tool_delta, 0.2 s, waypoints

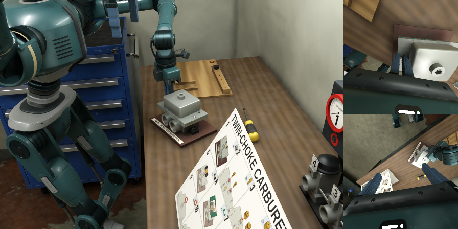R -130 263 843, 0 100 0, 26 0 96, 110. L -38 585 1028, 3 100 -2, 44 -3 -90, 8. Base. Camera 674, -3 54 84, 100 5 0

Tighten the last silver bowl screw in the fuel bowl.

R500500500 L500501502500500500492 B500500500
